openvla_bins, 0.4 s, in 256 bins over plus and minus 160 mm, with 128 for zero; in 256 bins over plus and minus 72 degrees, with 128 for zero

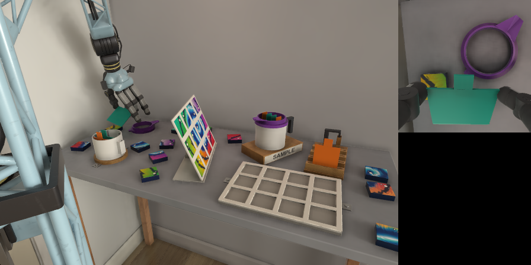R -311 -102 1077, 6 77 63, 83 31 -46, 83, tips 0 -56 176, 30 99 175, 0 50 178, -30 107 171. Base. Camera 420, -5 -92 -39

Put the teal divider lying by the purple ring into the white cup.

127 117 115 133 98 113 114 128 128 128 128 128 128 128 128 128 128 128 128 128 128 128
